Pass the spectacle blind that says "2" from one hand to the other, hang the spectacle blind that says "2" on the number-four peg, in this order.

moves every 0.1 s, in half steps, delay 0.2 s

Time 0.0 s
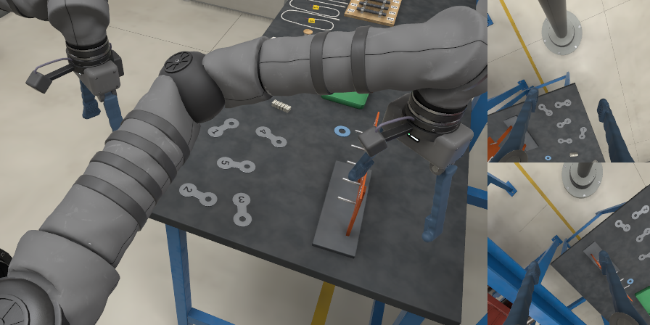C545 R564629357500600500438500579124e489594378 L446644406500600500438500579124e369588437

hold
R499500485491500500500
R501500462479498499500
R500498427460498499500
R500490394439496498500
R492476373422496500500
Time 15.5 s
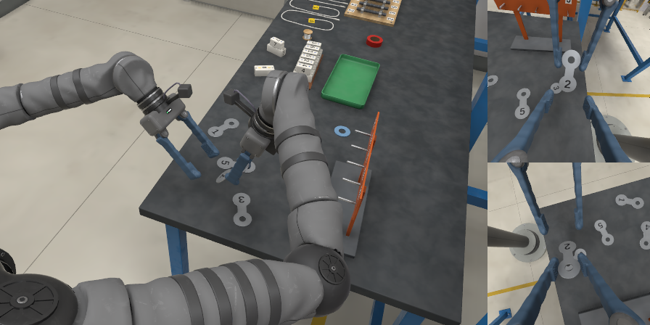C545 R511683422472595514544500590039e535637332 L487685431563571468453501412064e365656431

R635488499479490448500 L477500511
R634488497477488442500
R631490495475488439500e488426544
R621492493474488437500e485424543
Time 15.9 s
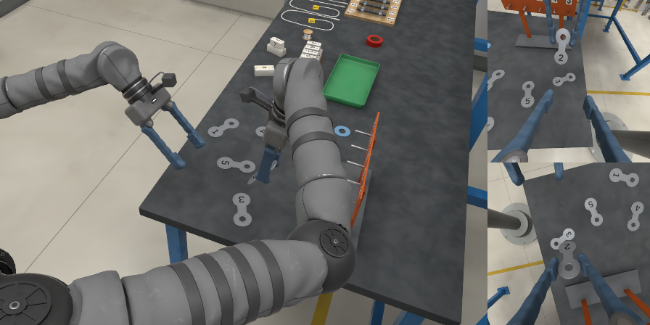C545 R529681423493600505540498592039e534626337 L481684434563571467453501412064e361656432

R608494490475490439500e482426540
R591496487477490449500e483438533
R576498488484492461500e487456524
R558500487488496475500e491470513
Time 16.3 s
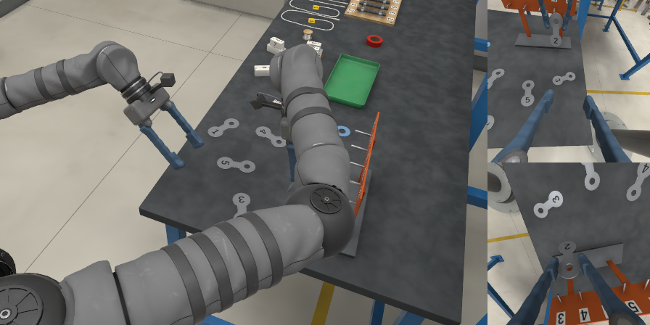C545 R547681422525597493534499594039e532615343 L480684434563571467453501412064e361656432

R540502492e496480506
R524502495e499486503
hold
hold
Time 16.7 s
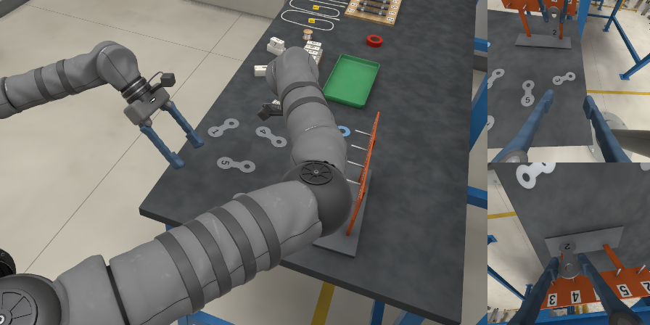C545 R556681420538592487531500595039e531611345 L480684434563571467453501412064e361656432

hold
hold
R513504496
R525510492499498498500
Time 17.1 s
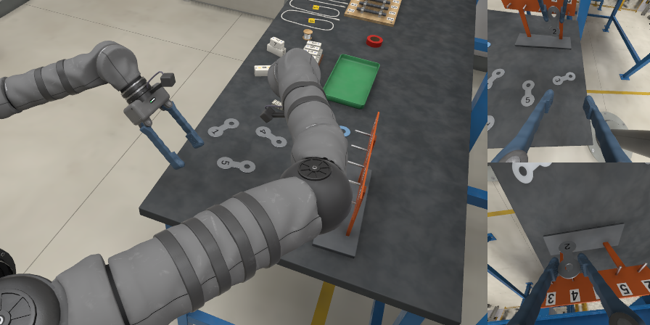C545 R557681420538591487531500595039e531611345 L480684434563571467453501412064e361656432

R540512487
R546512485
R546508485
R544506485
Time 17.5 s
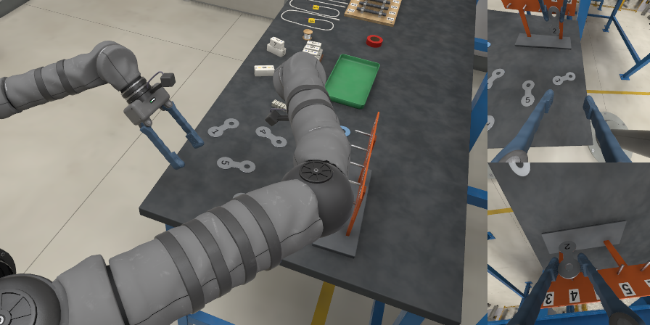C545 R562682418539591487531500595039e532612344 L480684434563571467453501412064e361656432

R544506485501500497500
R542506486
R532508489
R522508494
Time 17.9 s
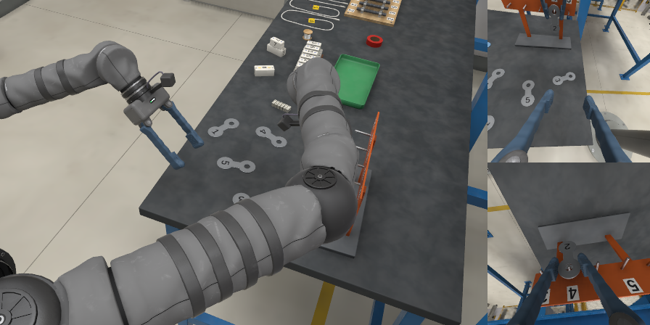C545 R568683416539591487531500595039e533613342 L480684434563571467453501412064e361656432

R510506497
hold
R502502499
hold
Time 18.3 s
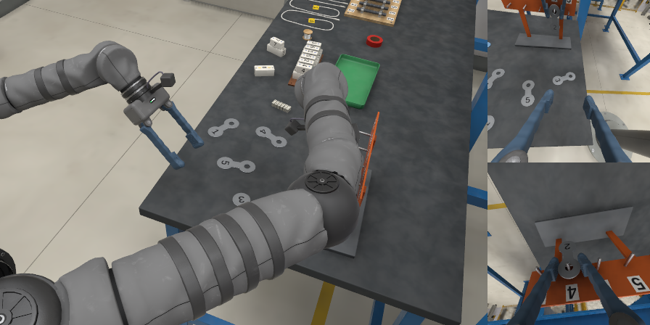C545 R571685415540591487531500595039e533613342 L480684434563571467453501412064e361656432

hold
hold
R500500500500500500521
hold
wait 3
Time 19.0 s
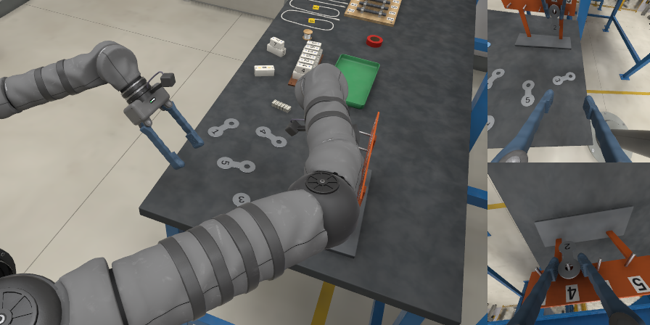C545 R571685415540591487531500595048e533614342 L480684434563571467453501412064e361656432

hold
R496500502
R481498507
R458492514
R429478523
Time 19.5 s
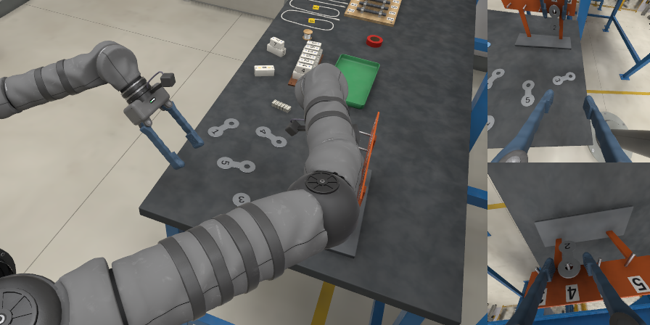C545 R571685415540591487531500595060e533613342 L480684434563571467453501412064e361656432

R408462531
R405448533
R416440527
R434446521
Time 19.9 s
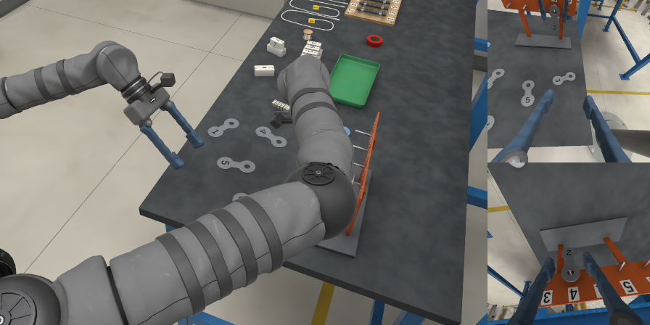C545 R559680419540591488530499595060e531610344 L480684434563571467453501412064e361656432

R454456515
R473472509
hold
hold
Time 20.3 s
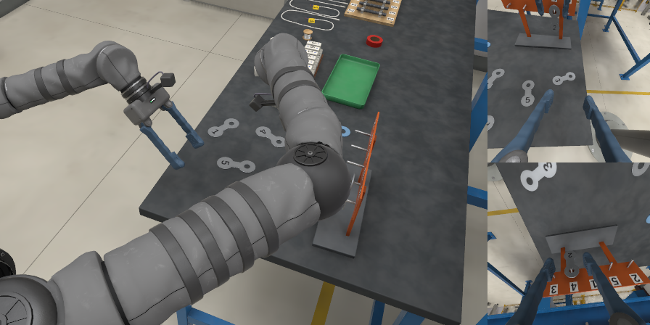C545 R550673422540591488531499595060e529605347 L480684434563571467453501412064e361656432

hold
hold
hold
hold
